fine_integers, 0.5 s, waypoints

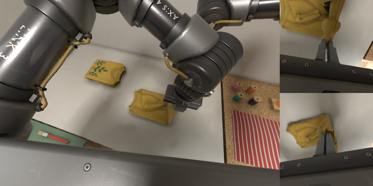R 490 -142 178, -10 2 -99, -20 -98 0, 3. L 353 -113 177, 18 -4 -98, -21 -98 0, 7. Base. Head 6 57. Camera 120 7 608, 54 6 -84, 10 -99 0
48996,-14216,17794,-31112,3214,1642,253,35306,-11284,17692,30929,-3205,2909,671,0,0,0,1047,9949

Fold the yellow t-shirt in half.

49054,-13682,17639,-31115,3213,1641,0,35365,-10703,17509,30883,-3190,2912,691,-1,0,-4,1050,9948
